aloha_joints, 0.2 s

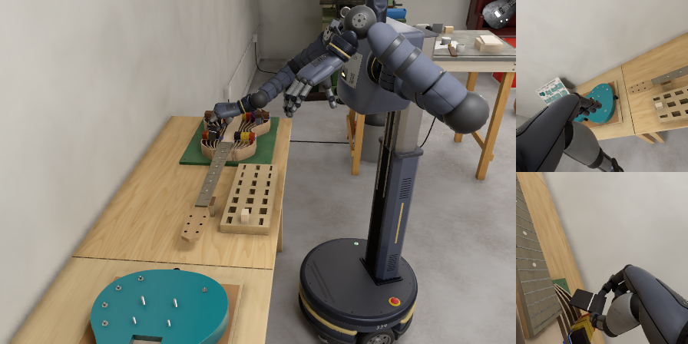R joints 22 53 -50 113 -19 -55 52, 572 -287 126, 53 -35 -77, 84 29 45, 16, tips 15 25 124, 16 68 126, 7 44 64, -10 42 57, -22 41 52. L joints 97 88 -55 123 92 -94 34, 399 382 462, 0 0 -100, -100 0 0, 96, tips 15 12 123, 21 -106 124, 4 -106 125, -13 -107 122, -28 -104 102. Torso joints 793. Base. Camera 739 1315 877, -18 -84 -52, -97 23 -3
[1.685, 1.542, -0.966, 2.142, 1.601, -1.641, 0.595, 1.00, 0.015, 0.012, 0.123, 0.021, -0.106, 0.124, 0.004, -0.106, 0.125, -0.013, -0.107, 0.122, -0.028, -0.104, 0.102, 0.383, 0.921, -0.869, 1.968, -0.328, -0.955, 0.916, 0.17, 0.015, 0.025, 0.124, 0.016, 0.068, 0.126, 0.007, 0.044, 0.064, -0.010, 0.042, 0.057, -0.022, 0.041, 0.052, 0.793, 0.000, 0.000, 0.000]

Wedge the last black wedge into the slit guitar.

[1.685, 1.542, -0.966, 2.142, 1.601, -1.641, 0.595, 1.00, 0.015, 0.012, 0.123, 0.021, -0.106, 0.124, 0.004, -0.106, 0.125, -0.013, -0.107, 0.122, -0.028, -0.104, 0.102, 0.393, 0.984, -0.904, 1.982, -0.344, -0.864, 0.839, 0.01, 0.015, 0.031, 0.123, 0.016, 0.061, 0.124, 0.007, 0.044, 0.064, -0.010, 0.042, 0.057, -0.021, 0.041, 0.052, 0.793, 0.000, 0.000, 0.000]
